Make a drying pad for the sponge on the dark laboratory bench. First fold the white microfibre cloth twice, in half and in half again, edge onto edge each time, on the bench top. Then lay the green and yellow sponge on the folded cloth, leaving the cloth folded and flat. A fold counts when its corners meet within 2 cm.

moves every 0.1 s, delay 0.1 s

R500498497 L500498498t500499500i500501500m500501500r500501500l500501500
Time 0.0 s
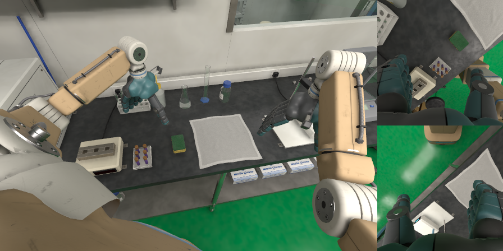C549 R592624347500600500418500557156t500404681i543593684m514593684r486593684l457593684e574585270 L457631387499600500582501443157t500597680i543407683m514407683r486407683l457407683e404583325

R499501499503504501500t500506500i500494500m500494500r500494500l500494500 L507500495500503499500t500494500i500506500m500506500r500506500l500506500
R498506501507509503500t500511500i500489500m500489500r500489500l500489500 L518504490501509499500t500488500i500512500m500512500r500512500l500512500
R497511503509512504500t500511500i500489500m500489500r500489500l500489500 L529508486502512499500t500488500i500512500m500512500r500512500l500512500
R497514504510513505500t500510499i500489500m500489500r500489500l500489500 L536509484502513498500t500489500i500511500m500511500r500511500l500511500
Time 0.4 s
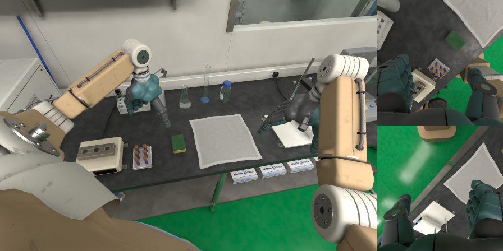C549 R592626348497600506424494564149t500410682i543586684m514586684r486586684l457586684e574587268 L463633385501600501577500436149t500590681i543415684m514415684r486415684l457415684e406586324

R496515505510513505500t500509499i500489500m500489500r500489500l500489500 L537511483501513498500t500490499i500511500m500511500r500511500l500511500
R496514505509513506500t500510499i500489499m500489499r500489499l500489499 L537512483501513498500t500490499i500511500m500511500r500511500l500511500
R495514506509513506500t500510499i500490499m500490499r500490499l500490499 L537511483502513497500t500490500i500511500m500511500r500511500l500511500
R496515505509513506500t500510500i500489500m500489500r500489500l500489500 L537511482502513497500t500489500i500511500m500511500r500511500l500511500
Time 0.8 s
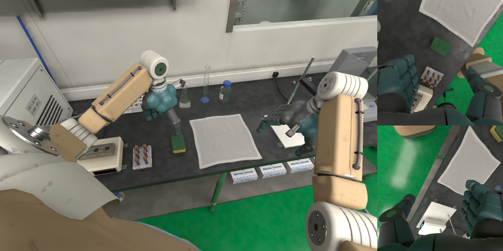C549 R590633351492597522440478577125t500421681i543572684m514572684r486572684l457572684e572595262 L479639378504600503562499422125t500578681i543428684m514428684r486428684l457428684e418599321

R496515505509512507500t500511500i500488500m500488500r500488500l500488500 L537511482502513498500t500489500i500511500m500511500r500511500l500511500
R496514505509511508500t500511500i500487500m500487500r500487500l500487500 L538511483502513498500t500489500i500511500m500511500r500511500l500511500
R496514505509511508500t500511500i500488500m500488500r500488500l500488500 L538511483502512498500t500489500i500511500m500511500r500511500l500511500
R496515505509511508500t500511500i500495500m500495500r500495500l500495500 L538512483502512498500t500489500i500511500m500511500r500511500l500511500
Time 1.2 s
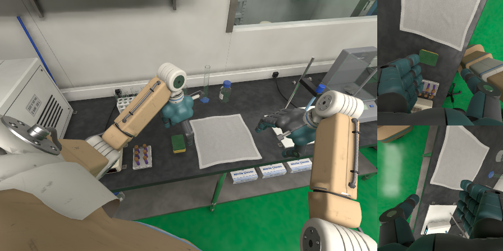C549 R587640355487592536458462583101t500432681i543559684m514559684r486559684l457559684e570602257 L495644371508600504545500411101t500567681i543440684m514440684r486440684l457440684e434610315

R496515505509511508500t500505500i500499500m500499500r500499500l500499500 L537511483502513499500t500489500i500511500m500511500r500511500l500511500
R495515506509510508500t500505500i500497500m500497500r500497500l500497500 L537511483503513500500t500489500i500512500m500512500r500512500l500512500
R496514505509509509500t500501500i500498500m500498500r500498500l500498500 L536511483503513501500t500489500i500512500m500512500r500512500l500512500
R497513504508508509500t500504500 L533510484503513502500t500489500i500512500m500512500r500512500l500512500
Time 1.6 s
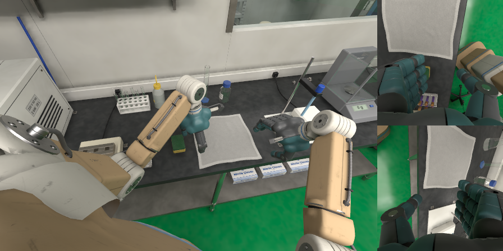C549 R585647359483585550478447582090t500439681i543555684m514555684r486555684l457555684e567607250 L512650364510599505526503404078t500556681i543453684m514453684r486453684l457453684e451618306

R498508502506506506500t500504500i500499500m500499500r500499500l500499500 L523505489502509501500t500489500i500511500m500511500r500511500l500511500
R499502500t500504500 L509501495t500488500i500506500m500506500r500506500l500506500
Rt500505500i500497500m500497500r500497500l500497500 Lt500488500i500505500m500505500r500505500l500505500
R498498499t500511500i500494500m500494500r500494500l500494500 L498498499500500500500t500497499i500503499m500503499r500503499l500503499
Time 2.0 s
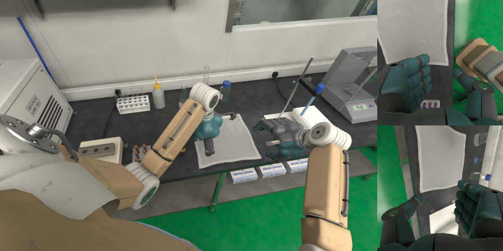C548 R584651361481580557488440579086t500442681i543553684m514553684r486553684l457553684e565611247 L519653361509599506516505401056t500545681i543464684m514464684r486464684l457464684e462620299

Rt500502500i500499500m500499500r500499500l500499500 L500498499t500491498i500506499m500506499r500506499l500506499
Ri500501500m500501500r500501500l500501500 Lt500495500i500501500m500501500r500501500l500501500
Ri500503500m500503500r500503500l500503500 Lt500494499i500502500m500502500r500502500l500502500
R501498497 Lt500490498i500502499m500502499r500502499l500502499
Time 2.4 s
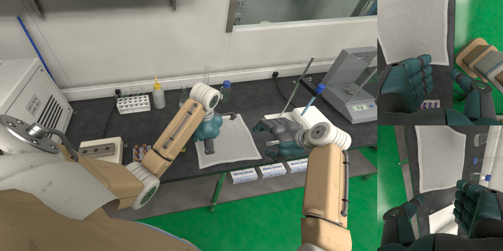C549 R584651361481580557488440579080t500446681i543551684m514551684r486551684l457551684e565610247 L519653361509599506515505401045t500538680i543468683m514468683r486468683l457468683e463620299

R500497496t500498500 L500497497t500499500i500498500m500498500r500498500l500498500
L500496497
Lt500503501
R500498498 L501498498
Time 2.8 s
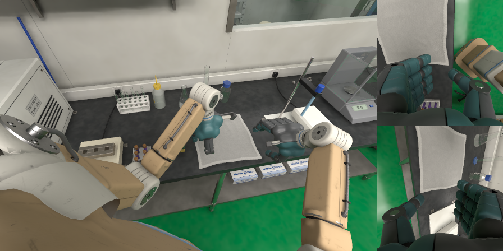C549 R584650360481580557488440579082t500445681i543553684m514553684r486553684l457553684e565611246 L519652361509599506515505401043t500535680i543467683m514467683r486467683l457467683e463620299

hold
hold
R500501498 L500501499
R500508498e505506503 L500508498e502507503
R500516498e505515503 L500516498e502516503
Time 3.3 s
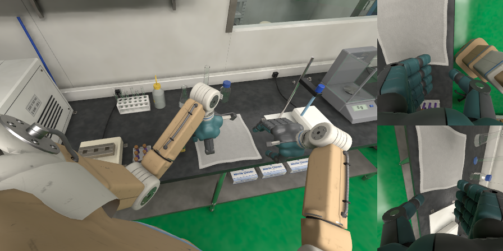C549 R584651360481580557488440579082t500444681i543553684m514553684r486553684l457553684e565611246 L520653361509599506515505401045t500536680i543466683m514466683r486466683l457466683e463620299

R500522498e505519503 L500522498e502520503
R500523499e504518503 L500523499e501520502
R500520498e504518503 L500520498e501519503
R500517498e504518503 L500517498e502519504
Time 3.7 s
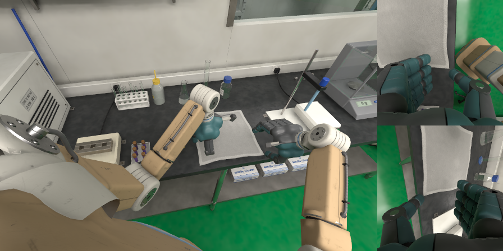C549 R584652360481580557488441579083t500444681i543553684m514553684r486553684l457553684e565610246 L519654361509599506515505401045t500536680i543466683m514466683r486466683l457466683e463619298

R500518498e504518503 L500518498e502519504
R500519498e504518503 L500519499e502519504
R500516499e505517504 L500516499e502518505
R500509499e505514504 L500509499e502515506
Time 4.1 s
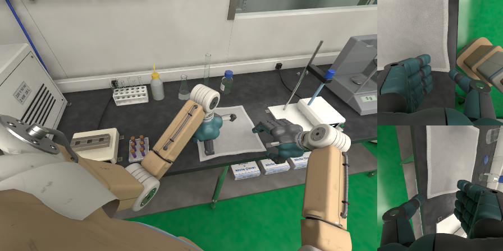C549 R584652360481580557488440579083t500444681i543553684m514553684r486553684l457553684e565610246 L520654361509599506515505401045t500536680i543466683m514466683r486466683l457466683e463619298

hold
hold
hold
hold
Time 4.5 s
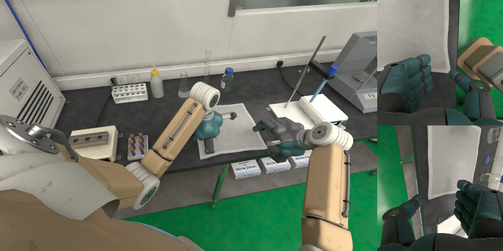C549 R584650360481580557488440579083t500444681i543553684m514553684r486553684l457553684e565611246 L519652361509599507515505401045t500536680i543466683m514466683r486466683l457466683e463620299

hold
R498512497500499502500t500504500i500496500m500496500r500496500l500496500 L500507497500500502500
R495527496500498503500t500503500i500499500m500499500r500499500l500499500 L499515496499500503500
R496538495501499502500t500509499i500496500m500496500r500496500l500496500 L499521496499500504500
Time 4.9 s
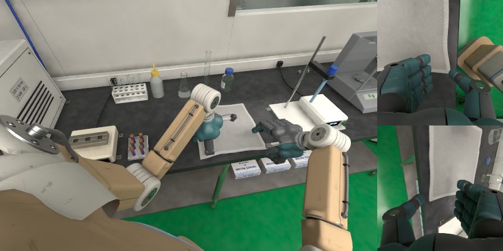C549 R584654360479580557488440579081t500445681i543551684m514551684r486551684l457551684e566611246 L519655360507600506515505401045t500536680i543466683m514466683r486466683l457466683e464620298

R498540496t500503500 L499523496499500504500
R499535496502500500500t500506500i500496500m500496500r500496500l500496500 L499519496499499504500
R499524498t500499500i500498500m500498500r500498500l500498500 L499513498499499504500
R500511498t500499500 L500505499
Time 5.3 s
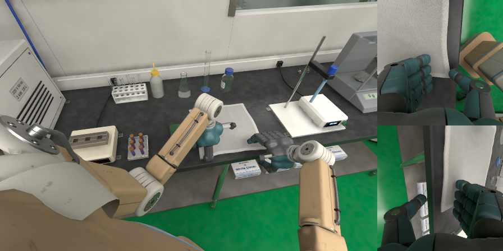C549 R582671359477578558488439578073t500450680i543548684m514548684r486548684l457548684e565612244 L519664359501600504516504401045t500536680i543466683m514466683r486466683l457466683e466621295

R500501498501500499500
L500500498
Lt500501500
R500499499
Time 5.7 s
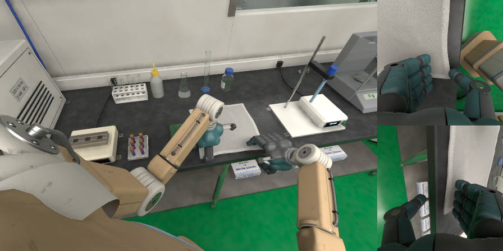C548 R582673359478578559487438577073t500449680i543548684m514548684r486548684l457548684e565613244 L519665360500600504516504401045t500536680i543466683m514466683r486466683l457466683e467621296

hold
hold
R500499498 Lt500502501
R500500498
R500501498
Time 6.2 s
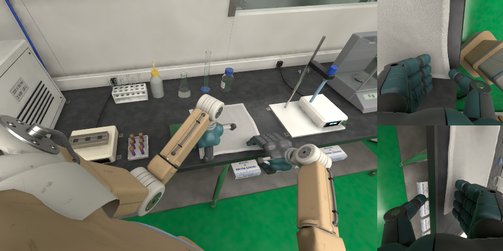C549 R583673359478578559487438577073t500449680i543548684m514548684r486548684l457548684e565613244 L519665360500600504516504401045t500536680i543466683m514466683r486466683l457466683e467621296

hold
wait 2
R500499498 Lt500503500
R500500498 L500499498
hold
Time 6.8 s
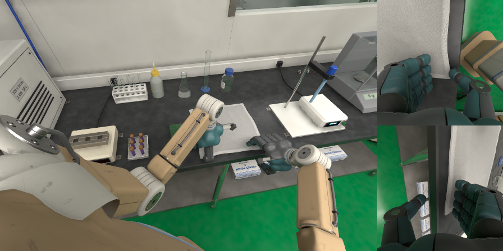C548 R583674359478578559487438577073t500449680i543548684m514548684r486548684l457548684e565613244 L519665360500600503516503401045t500537680i543466683m514466683r486466683l457466683e467621296

L500500498t500502501
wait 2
Rt500505500i500495500m500495500r500495500l500495500 Lt500496500i500505500m500505500r500505500l500505500
R500499497 Lt500495500
R500499496 Lt500495500
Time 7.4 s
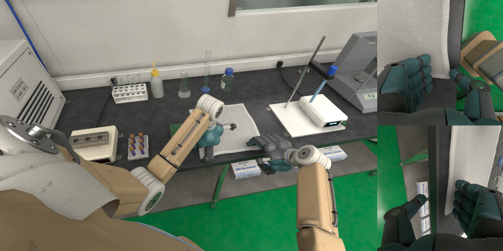C548 R583674359478578559487438577071t500450680i543547684m514547684r486547684l457547684e565613244 L519665360500600503516503401044t500537681i543468683m514468683r486468683l457468683e467621296

R500499495t500505500i500495500m500495500r500495500l500501500 L500499499t500495500i500505500m500505500r500505500l500505500
R500499495t500505500i500495500m500495500r500495500 Lt500495500i500505500m500505500r500505500l500505500
R500499496t500505500i500495500m500495500r500495500 L500500499t500495500
R500499496t500505500i500495500m500495500r500495500 Lt500495500i500505500m500505500r500505500l500505500
